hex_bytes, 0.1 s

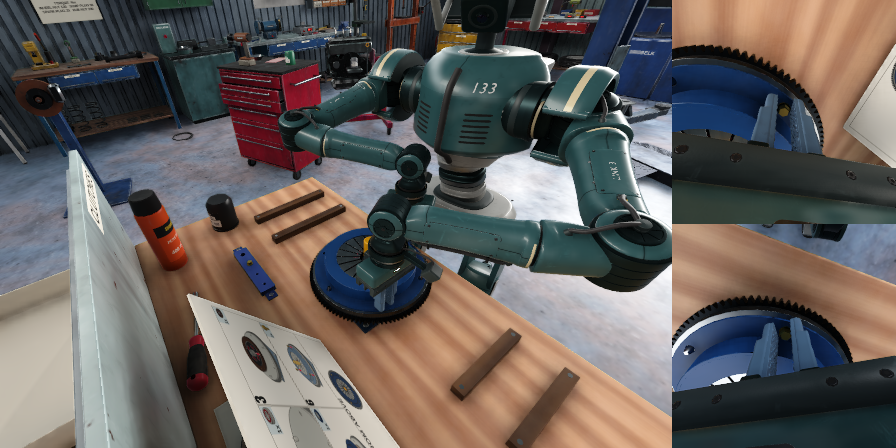R 151 504 598, 1 100 1, 92 -1 -39, 16. L 72 504 399, 0 100 -1, -79 -1 -62, 16. Base. Camera 593, -3 60 80, 100 5 0

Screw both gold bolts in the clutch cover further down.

7FB8068027FE7FE8D2FFF8008088007FE7FE8D3FFF800800800
